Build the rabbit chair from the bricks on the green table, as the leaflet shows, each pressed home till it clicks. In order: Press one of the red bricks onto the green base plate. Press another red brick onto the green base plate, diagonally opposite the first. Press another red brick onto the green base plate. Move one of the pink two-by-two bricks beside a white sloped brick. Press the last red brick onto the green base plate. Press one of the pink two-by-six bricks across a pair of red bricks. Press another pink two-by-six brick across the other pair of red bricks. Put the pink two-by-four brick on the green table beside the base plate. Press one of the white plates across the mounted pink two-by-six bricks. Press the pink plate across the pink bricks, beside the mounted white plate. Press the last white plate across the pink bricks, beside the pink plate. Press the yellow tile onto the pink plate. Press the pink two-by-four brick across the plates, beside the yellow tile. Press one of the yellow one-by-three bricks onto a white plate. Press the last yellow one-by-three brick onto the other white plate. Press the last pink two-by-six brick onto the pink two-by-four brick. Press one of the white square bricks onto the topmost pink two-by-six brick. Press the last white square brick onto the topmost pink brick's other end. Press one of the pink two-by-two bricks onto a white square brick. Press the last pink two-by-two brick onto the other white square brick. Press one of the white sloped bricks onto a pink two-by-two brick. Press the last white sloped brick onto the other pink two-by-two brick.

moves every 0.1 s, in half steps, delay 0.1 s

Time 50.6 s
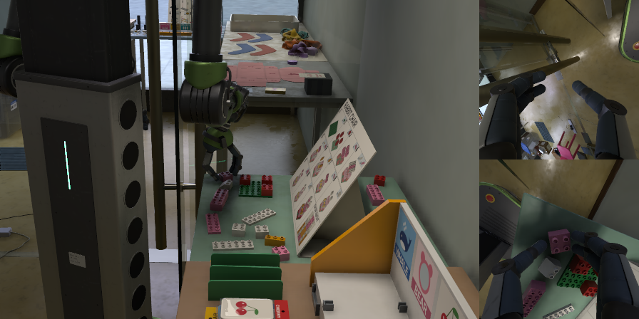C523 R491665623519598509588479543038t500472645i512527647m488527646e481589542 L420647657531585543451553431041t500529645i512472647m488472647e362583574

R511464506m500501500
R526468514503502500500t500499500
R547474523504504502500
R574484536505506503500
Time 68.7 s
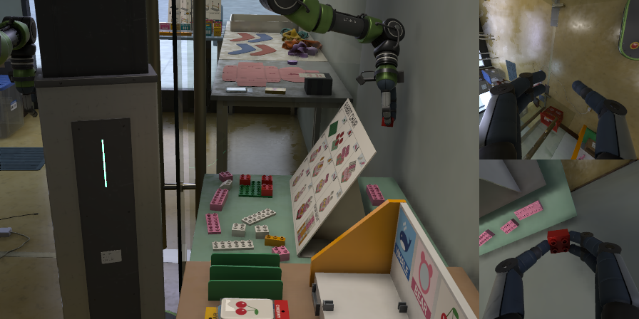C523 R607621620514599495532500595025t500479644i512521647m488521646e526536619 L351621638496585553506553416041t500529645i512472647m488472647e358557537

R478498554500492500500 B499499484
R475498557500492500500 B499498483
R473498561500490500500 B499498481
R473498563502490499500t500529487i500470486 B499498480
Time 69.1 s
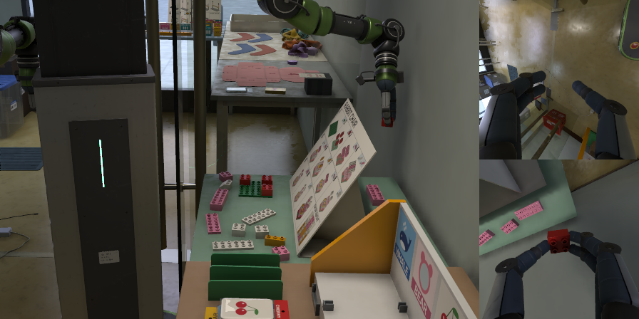C523 R607621620514599495532500595025t500479644i512521647m488521646e525539618 L355621641499585553502553415041t500529645i512472647m488472647e357557540

R473498569500490500500 B499498479
R470498572500490500500 B499497478
R468498576500488500500 B499497477
R468498579500488500500 B499498477
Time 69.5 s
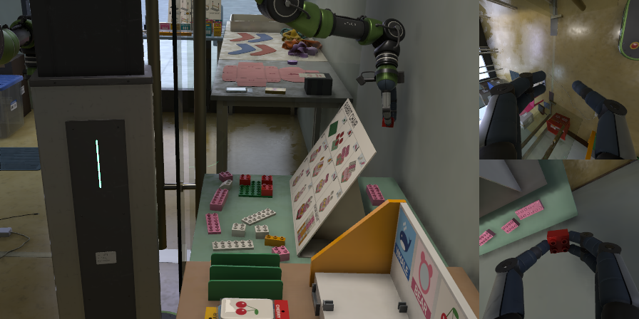C523 R607621619515599495533500594025t500479644i512520646m488521646e525541615 L360621644502585553496553415041t500529645i512472647m488472647e356557543

R468498582500488500500 B499498476
R466498583502488499500 B499497475
R465496584503486500500 B499497475
R465498584501486502500 B499497475
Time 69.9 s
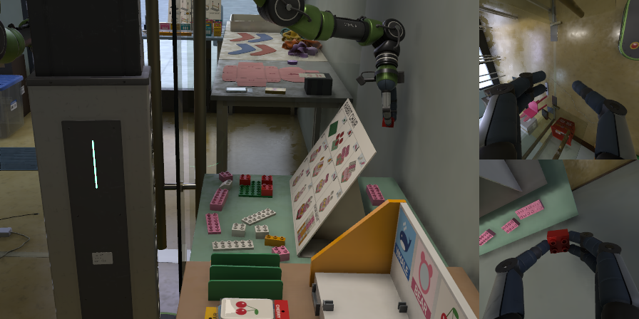C523 R607621619515599495533500594025t500479644i512520646m488521646e525543612 L368621648506585553490553416041t500529645i512472647m488472647e356557548

R465498587501486502500 B499497474
R463498588500486500500 B499497474
R463498588500488500500 B499497474
R463498588500488500500 B499497474
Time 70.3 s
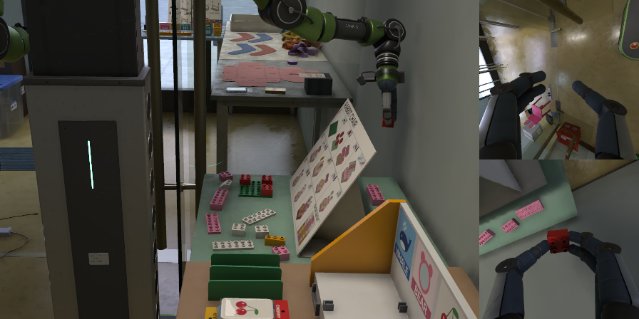C523 R607621619515599495533500595025t500479644i512520646m488521646e526545609 L375621651510585552484553417041t500529645i512472647m488472647e356557552

R465498587502486499500 B499497473
R465498587502486499500 B499497474
R465498587500486500500 B499497474
R465498584501488502500 B499497475
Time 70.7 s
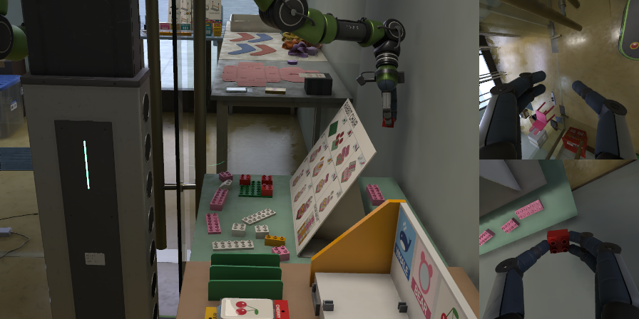C523 R607621619515599495533500595025t500479644i512520646m488521646e527545607 L382621654514585551478553418041t500529645i512472647m488472647e356557555

R466498583501488502500 B498497475
R467498580501488502500 B498497476
R467498580500488500500 B499498476
R467498577500488500500 B500498477
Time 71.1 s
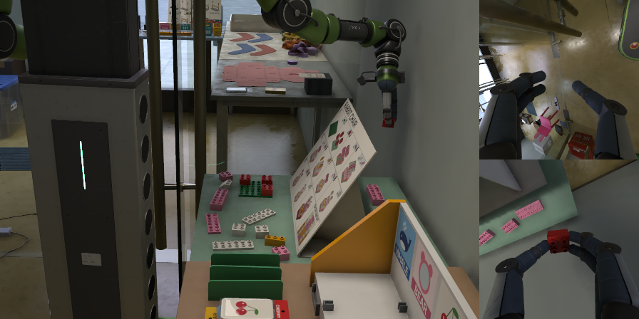C523 R608621619514599495533500594025t500479644i512520646m488521646e529545603 L390621655518585550472553420041t500529645i512472647m488472647e357557560

R468498576502488499500 B499498478
R470496572502488499500 B499497480
R473498566500490500500 B499498480
R475498562500490500500 B499498481
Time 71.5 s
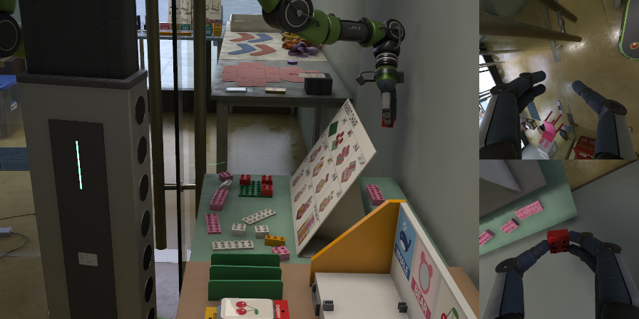C523 R607621619515599495532500595025t500479644i512520646m488521646e529545601 L396621657521585549467553422041t500529645i512472647m488472647e357557564

R475498559500492500500 B499498482
R477496555502492499500 B499498484
R478496551500492500500 B500498485
R480496547500492500500 B500499487
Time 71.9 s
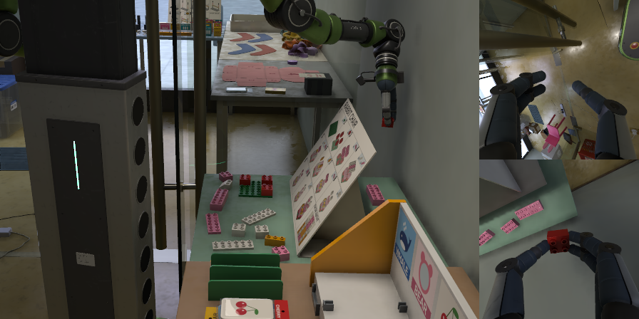C523 R607621619515599495533500595025t500479644i512520646m488521646e530545599 L401621657523585548463553424041t500529645i512472647m488472647e358557566

R482498543500492500500 B500499488
R483498539 B499499489
R485498532500496500500 B499498491
R487498525501496502500 B499499493
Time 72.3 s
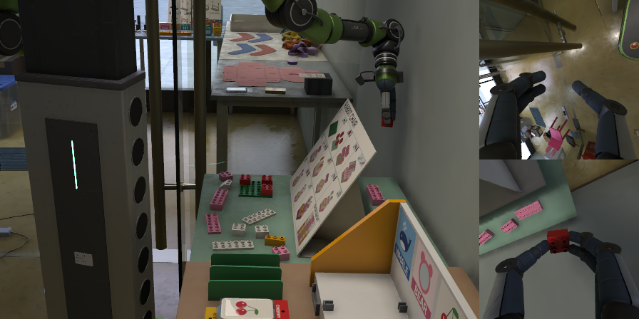C523 R607621620515599495532500595025t500479644i512520646m488521646e531544599 L404621658524585547461553425041t500529645i512472647m488472647e358557568

R490498519 B500499494
R491498514 B500500495
R494496511502498499500
hold
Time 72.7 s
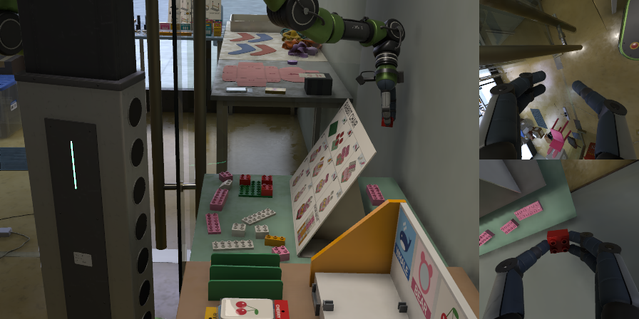C523 R607621620514599495532500595025t500479644i512520646m488521646e532544598 L406621658525585547460553425041t500529645i512472647m488472647e358557569

hold
R496498498
hold
hold
R488502508498498501500
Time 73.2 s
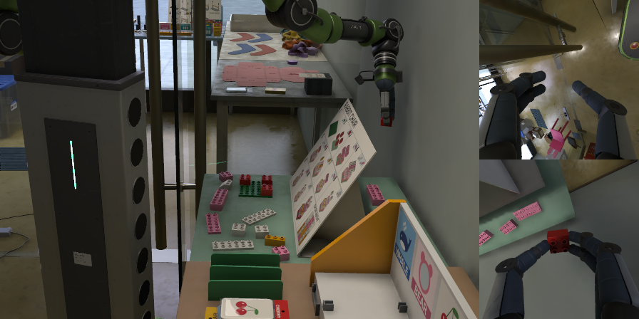C523 R607621621515599496532500595025t500479644i512520646m488521646e531544598 L406621658525585547460553425041t500529645i512472647m488472647e358557569

R473508521498494504500
R445522543498490507500
R420534560496484511500
R395546571498482513500
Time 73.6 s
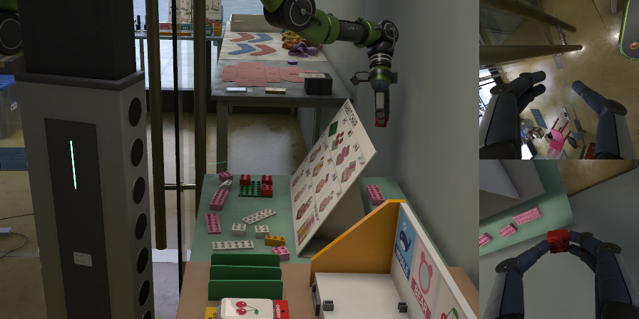C523 R600624626512599495527502596025t500479644i512520646m488521646e529545601 L406621658525585547460553425041t500529645i512472647m488472647e358557569

R382550575499478514500
R370556567501478513500
R362560555502476511500
R356562536504478507500
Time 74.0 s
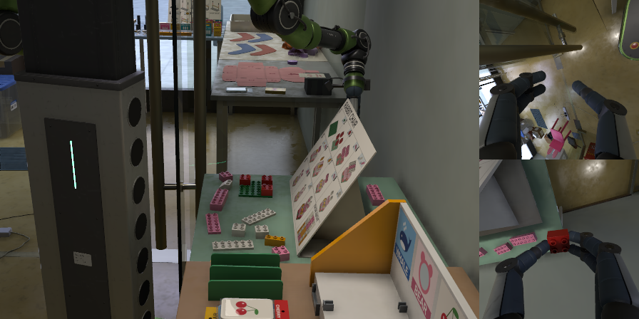C523 R581633638505600495515504599025t500479644i512520646m488521646e519549603 L406621658525585547460553425041t500529645i512472647m488472647e358557569

R352562516504480505500
R349558492504482502500
R350554472504484499500
R353550451506486498500
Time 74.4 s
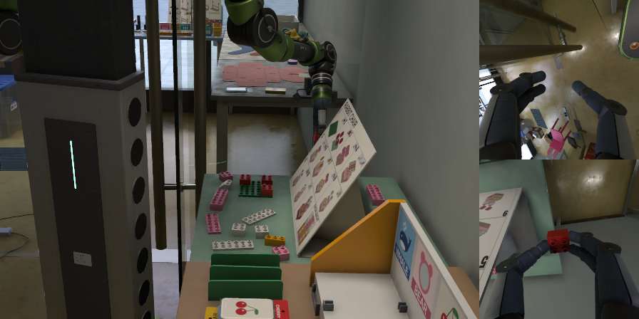C523 R557643639504600497504502600025t500479644i512520646m488521646e503557596 L406621658525585547460553425041t500529645i512472647m488472647e358557569

R357548434505490496500
R364542418500494494500
R368538408499496493500
R375534400498498491500
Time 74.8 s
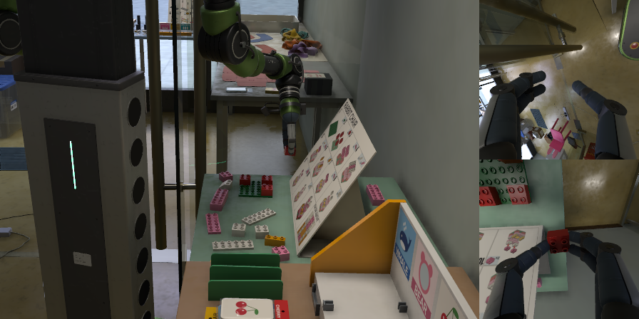C523 R537649630507600499500501600025t500479644i512520646m488521646e490562583 L406621658525585547460553425041t500529645i512472647m488472647e358557569

R378532394499500493500
R384532389501504492500
R391534385505506490500
R406536393509506492500
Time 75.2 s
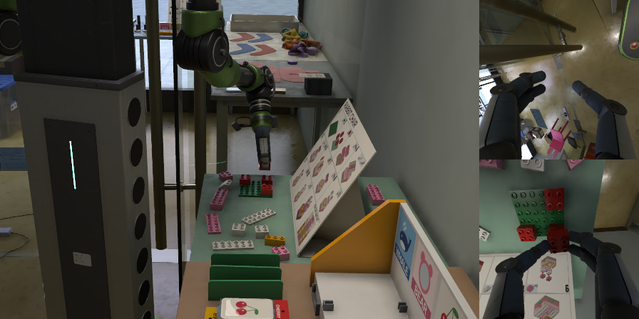C523 R516655611513599499501501600025t500479644i512520646m488521646e476563558 L405621658525585547460553425041t500529645i512472647m488472647e358557569

R424538407510506494500
R449536436
R470534463
R487524485503502500500
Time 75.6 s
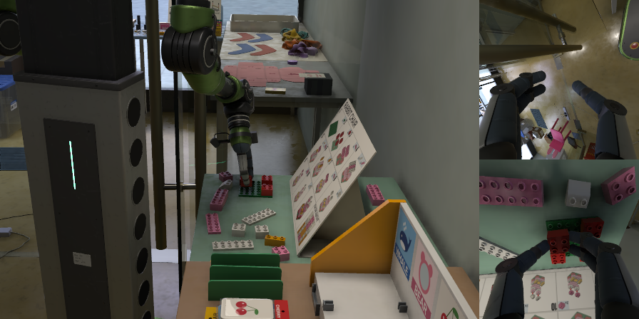C523 R506661599516599503504497600025t500479644i512520646m488521646e473561546 L405621657525585547460553425041t500529645i512472647m488472647e358557569

hold
hold
hold
hold
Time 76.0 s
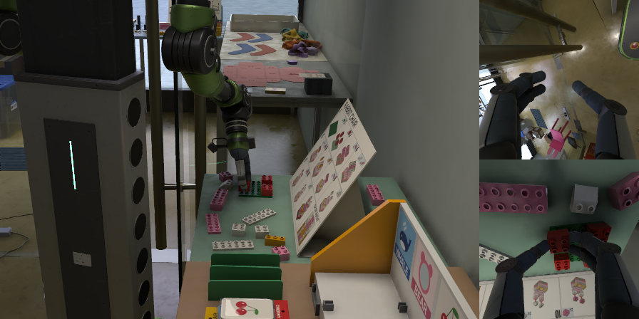C523 R505663598516599503504496600025t500479644i512520646m488521646e473561546 L406621658525585547460553425041t500529645i512472647m488472647e358557569

hold
R502500499
R502502499
hold
hold
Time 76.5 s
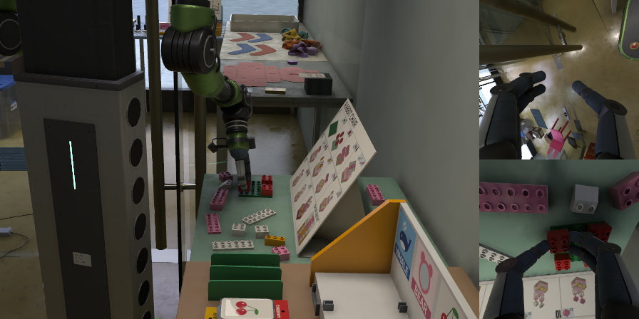C523 R505663598516599503504496600025t500479644i512520646m488521646e472561546 L405621658525585547460553425041t500529645i512472647m488472647e358557569

R502500499
hold
Rt500529488i500470485m500472487
hold
R498500501500502500500
R498502504498506501500
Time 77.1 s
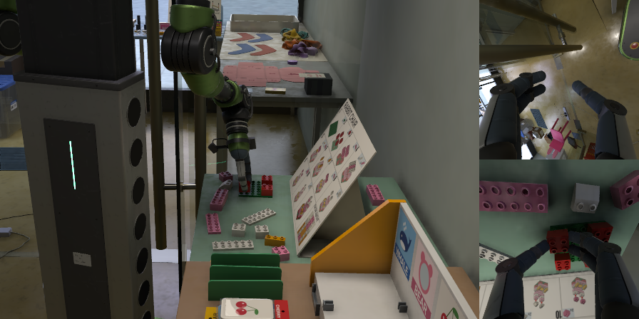C523 R505663598516599503504496600025t500477645i512519646m488520645e472561546 L405621658525585547460553425041t500529645i512472647m488472647e358557569

R498504504497506503500t500531486i500473487m500474488
R500508503
R498508501498502501500
R501506502
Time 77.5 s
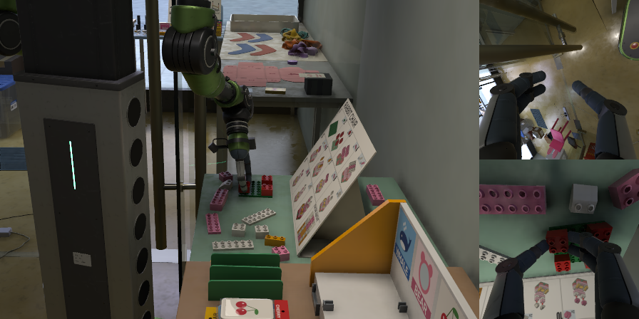C523 R505664598515599502507497600025t500477645i512519645m488519645e473561548 L405621658525585547460553425041t500529645i512472647m488472647e358557569

R501504502
hold
R501502502
R501502502
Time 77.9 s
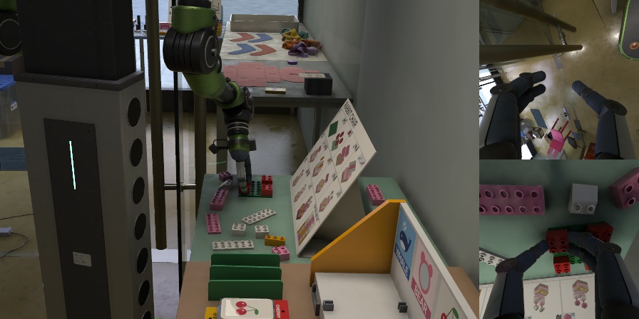C523 R505665599515599502507497600025t500477645i512519645m488519645e473561548 L405621658525585547460553425041t500529645i512472647m488472647e358557569

R501506502
R499514498
R499520498
R497522497
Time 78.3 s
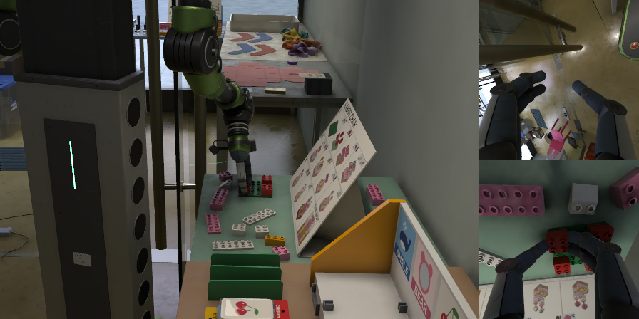C523 R505666599515599502507497600025t500477645i512519645m488519645e473561549 L405621658525585547460553425041t500529645i512472647m488472647e358557569

R499522496
Rt500533482i500475489m500475490
R500514497
R500506497
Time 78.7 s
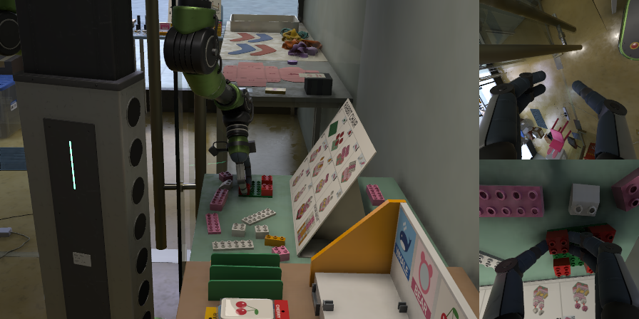C523 R505666599515599502507497600025t500478644i512519645m488520645e474561550 L405621658525585547460553425041t500529645i512472647m488472647e358557569

R499500498
hold
hold
hold
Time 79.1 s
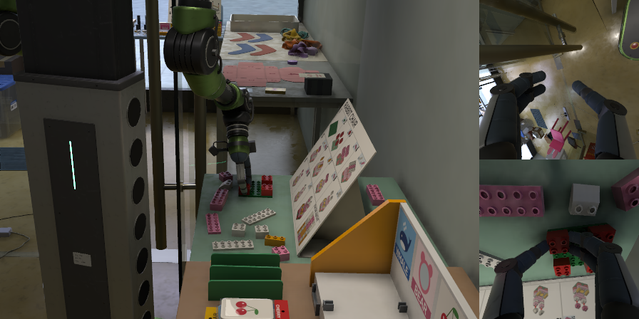C523 R505666599515599502507497600025t500478644i512520645m488520645e473561549 L406621658525585547460553425041t500529645i512472647m488472647e358557569

hold
Rt500517494i500486496m500487496
R502500499t500499500i500499500m500499500
Rt500498500i500501500m500501500
R500500497t500498500i500502500m500502500
R499500498
